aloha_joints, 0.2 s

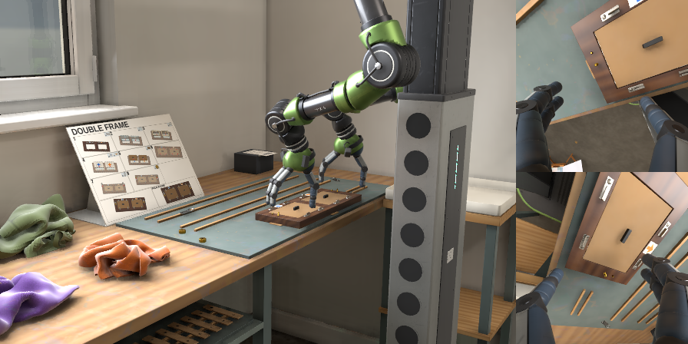R joints -41 -24 100 -2 -109 12, 218 -135 80, 19 -4 -98, 84 53 14, 112, tips 0 -66 145, 12 64 147, -12 64 146. L joints -6 -33 105 27 -86 61, 203 179 79, 8 15 -99, -49 -85 -17, 112, tips 0 65 145, 12 -64 147, -12 -64 147. Torso joints 825. Base. Camera -673 1575 508, 57 -80 -21, -82 -58 0
[-0.105, -0.581, 1.837, 0.478, -1.496, 1.062, 0.89, 0.000, 0.065, 0.145, 0.012, -0.064, 0.147, -0.012, -0.064, 0.147, -0.713, -0.422, 1.745, -0.029, -1.894, 0.204, 0.89, 0.000, -0.066, 0.145, 0.012, 0.064, 0.147, -0.012, 0.064, 0.146, 0.825, 0.000, 0.000, 0.000]

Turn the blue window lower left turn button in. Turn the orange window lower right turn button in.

[-0.106, -0.581, 1.836, 0.478, -1.497, 1.061, 0.89, 0.000, 0.065, 0.145, 0.012, -0.065, 0.147, -0.012, -0.065, 0.147, -0.533, -0.462, 1.777, 0.198, -1.802, 0.581, 0.89, 0.000, -0.066, 0.145, 0.012, 0.064, 0.147, -0.012, 0.064, 0.146, 0.825, 0.000, 0.000, 0.000]
